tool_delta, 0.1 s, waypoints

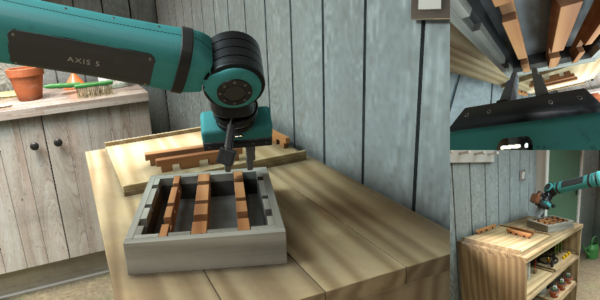R 4 264 761, 0 82 58, -100 1 -2, 28. Camera 348, -2 30 95, 100 8 0

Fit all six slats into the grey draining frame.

R402478533502508496503
